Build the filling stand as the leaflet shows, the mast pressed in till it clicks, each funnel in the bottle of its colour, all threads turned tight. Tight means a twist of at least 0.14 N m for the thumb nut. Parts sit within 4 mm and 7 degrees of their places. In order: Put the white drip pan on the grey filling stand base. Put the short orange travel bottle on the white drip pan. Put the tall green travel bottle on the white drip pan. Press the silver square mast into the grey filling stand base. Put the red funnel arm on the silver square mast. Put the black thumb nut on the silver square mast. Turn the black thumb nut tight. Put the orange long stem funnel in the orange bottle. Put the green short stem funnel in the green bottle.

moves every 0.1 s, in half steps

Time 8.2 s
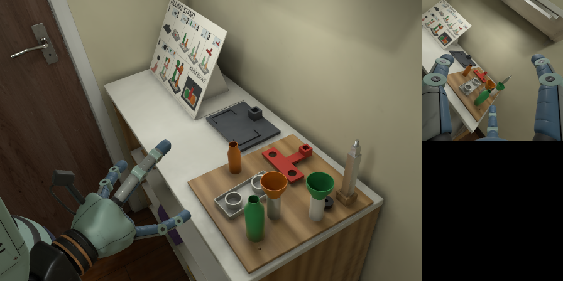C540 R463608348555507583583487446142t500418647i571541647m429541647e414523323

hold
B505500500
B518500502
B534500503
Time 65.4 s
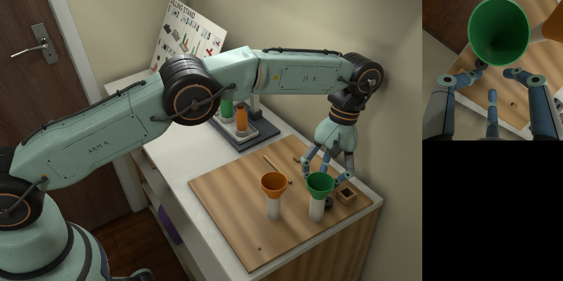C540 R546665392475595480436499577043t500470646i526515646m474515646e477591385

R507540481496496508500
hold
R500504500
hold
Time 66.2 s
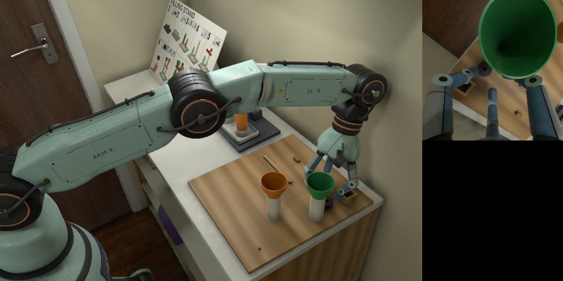C540 R546669391473594478435499576045t500461647i523513647m477513647e479598384

Rt500490500i496498501m504498501
Rt500490500i496498501m504498501
hold
Ri496498501m504498501
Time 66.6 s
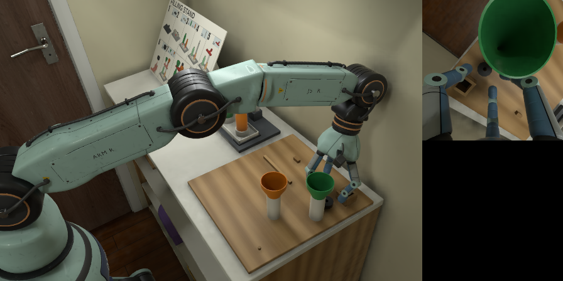C540 R546669391473594478435499576047t500450647i520511648m481511648e479598384

Rm504498500
Ri496498500m505497500
Ri495497499m506497499
Ri494497499m506497499
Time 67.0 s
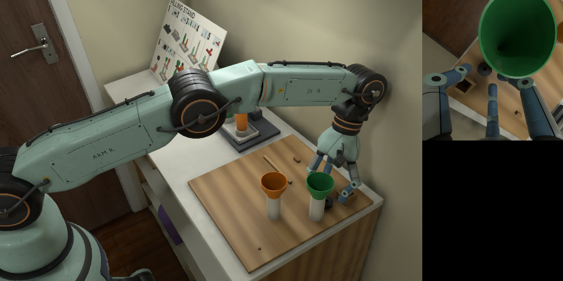C540 R546669391473594478435499576039t500450647i515509648m487508648e479598384

Ri494497499m506496498
R500502500i495497499
R495512497i496498499
R492526494499500498500
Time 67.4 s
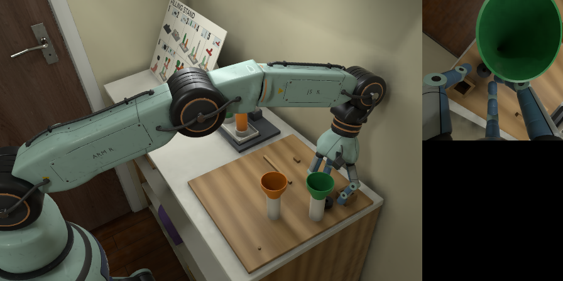C540 R546671391473594478435499576031t500450647i509506647m491505647e479598384

R492530494
R492528494499498498500
R495516497
R498504501
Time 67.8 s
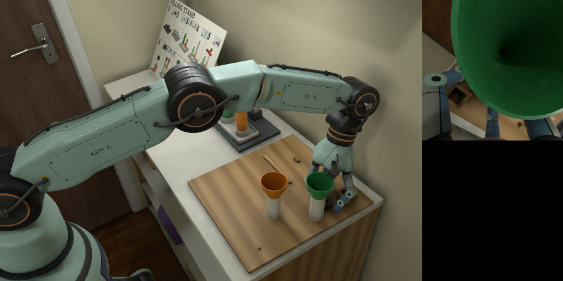C540 R544676390475594478435500576030t500450647i508505647m491505647e478595384

hold
hold
R501500497t500505500i495497500m505498500
R503500495
R505500494t500505500m504498500
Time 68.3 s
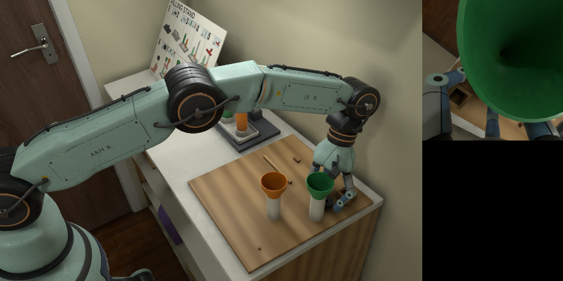C540 R545676389475594478435500576024t500454647i507504648m494504648e479595384

R505500494t500505499
Rt500505500
Rt500505500i497499498
R500500500t500505500
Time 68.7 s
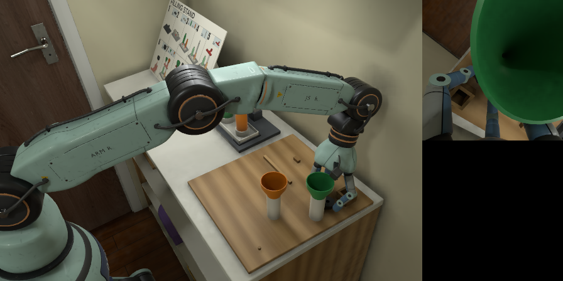C540 R545676389475594478435500576021t500459647i507503648m494503648e479596384

Rt500503499i492496496m507497496
Rt500506498i487493493m512494493
Rt500510497i482490489m516491489
Rt500511497m517491489
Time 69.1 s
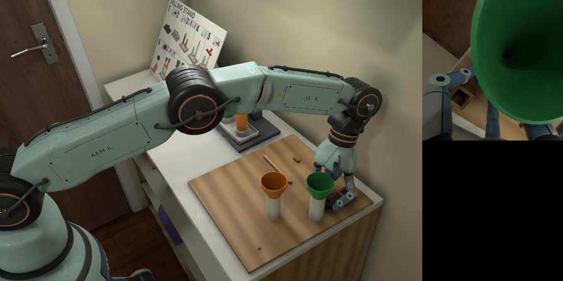C540 R545676388475594478435500576015t500460646i504501647m498502646e479596384

R500498500i487492491m513492491
R503490503i485493490
R504480507t500511498
R504470511
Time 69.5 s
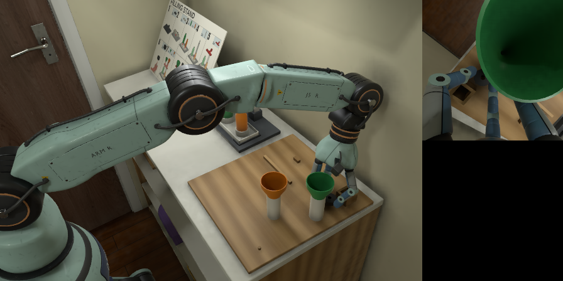C540 R546673390475594478435500576015t500459646i504501647m498502645e479596384

R504464513
R505476509
hold
hold
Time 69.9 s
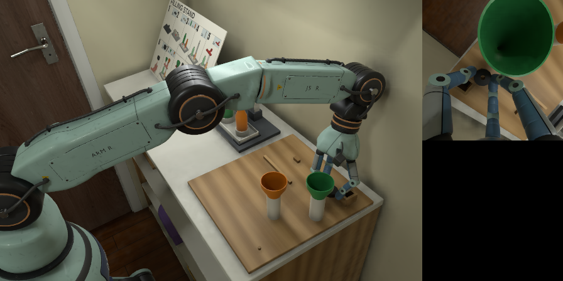C540 R546669391475594478434500576015t500459646i504500647m498502645e479596384

R491480511500494500500
R479458526500488500500
R462448547500478500500
R447448565500468500500
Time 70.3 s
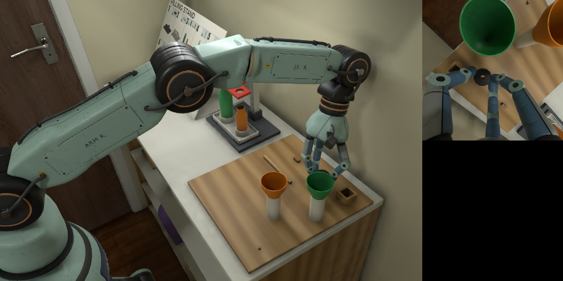C540 R540660399478594475425500566015t500459646i504500647m499502645e474586388

R440450575500462500500
R440456575501462502500
R442458577501462502500
R445458578500462500500
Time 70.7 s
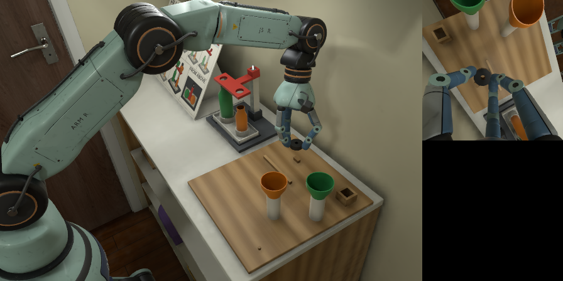C540 R527650415486594470409500542016t500459646i504500647m499502645e462570396

R448456581500460500500
R453456586501460502500
R462458587499462503500
R467458590500462500500
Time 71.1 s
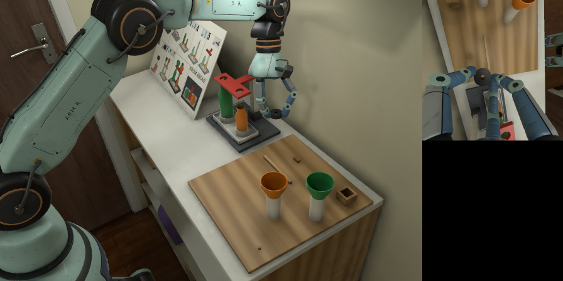C540 R518641434496594466401500512016t500459646i505500647m499502645e453564404

R470458593500460500500
R475456594500460500500
R484460595500462500500
R486462597501462502500
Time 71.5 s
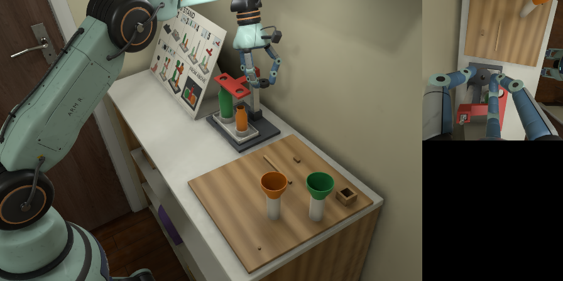C540 R513631455506594466402500482016t500459646i505500647m499502645e448567413

R486462597501460502500
R488468590500464500500
R490482570500472500500
R494498548500480500500e505604551
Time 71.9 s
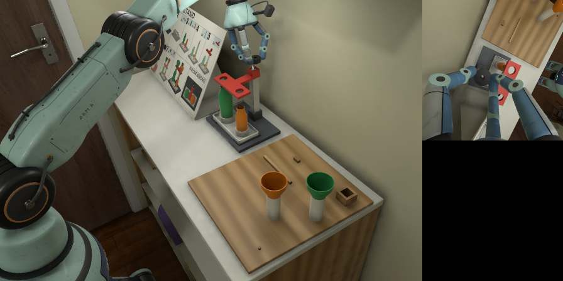C540 R511625473514594469409500458016t500459646i505500647m499502645e447583426

R497504524500490500500e506580532
hold
hold
Rt500508499i488496493m507494495
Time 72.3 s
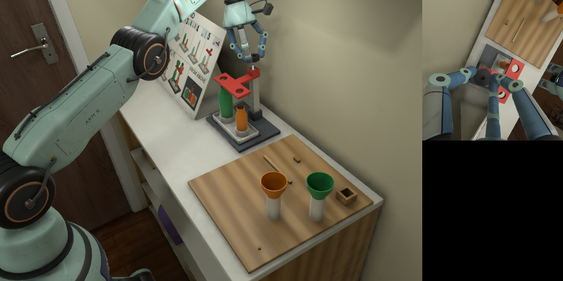C540 R510626475515594470410500456016t500459646i505500647m499502645e448593430

hold
hold
R503502501503500497500t500508498e489434478
R497508497507500496500i487496492m508493494
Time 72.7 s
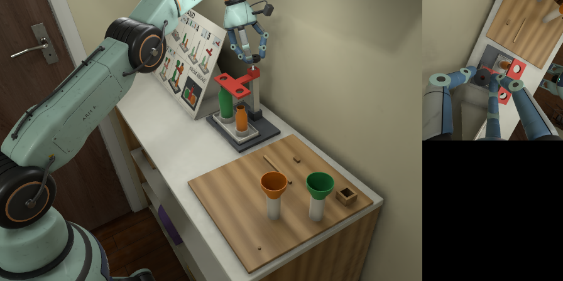C540 R511626475516594471410501456017t500459647i505500647m498503646e447588429

R489510491t500509498i486495492m509493494
R494510495t500510498i485494491m511492493
R501510502t500511498i484494490m512492492
R501512502
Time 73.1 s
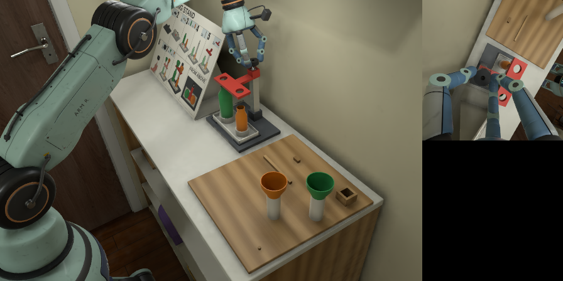C540 R510629474516595472410503456016t500460647i505500647m498503646e445577424

R500512500502500499500
R500512500m512491492
Rt500509498i486494491m509492493
Rt500510497i484494490m511491492
Rt500511497i483493489m512491491
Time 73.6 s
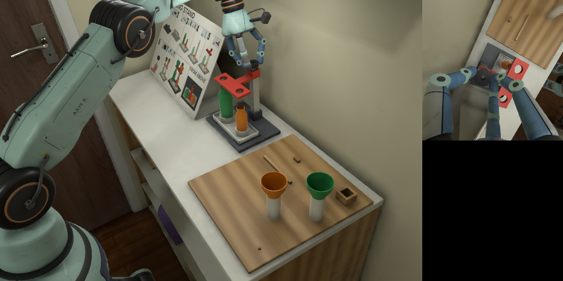C540 R510630474517595473410503456016t500460646i505500647m499503646e445575424

hold
R501504502t500491500i501504500m496500500
Rt500489500i501504500
Rt500488500i502504500m496500500
